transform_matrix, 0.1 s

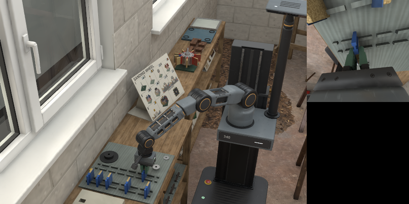R 544 -396 61, 0 -1 -100, -1 -100 1, 10. Base. Camera 2020 135 1437, -81 -27 -53, -31 95 0
matrix: 1.000 -0.012 -0.001 0.544 -0.012 -1.000 -0.008 -0.396 -0.001 0.008 -1.000 0.061; gripper: 0.010
base: 0.000 0.000 0.000

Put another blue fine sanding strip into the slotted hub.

matrix: 1.000 -0.012 0.001 0.544 -0.012 -1.000 -0.010 -0.396 0.001 0.010 -1.000 0.061; gripper: 0.000
